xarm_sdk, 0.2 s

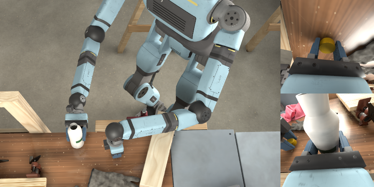R 808 72 62, 70 70 -12, 71 -70 0, 56. L 722 226 24, 0 0 -100, 55 83 0, 41. Camera 1209 769 1590, -42 -36 -84, -68 73 3
right.set_servo_cartesian([808.4, 72.3, 61.7, 178.5, -83.2, 46.7])
right.set_gripper_position(510)
left.set_servo_cartesian([721.6, 225.9, 23.5, -179.9, 0.1, 146.4])
left.set_gripper_position(367)

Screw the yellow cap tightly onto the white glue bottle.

right.set_servo_cartesian([808.4, 72.3, 61.7, 179.5, -83.1, 45.7])
right.set_gripper_position(420)
left.set_servo_cartesian([724.8, 219.8, 51.5, -179.9, 0.1, 158.2])
left.set_gripper_position(9)
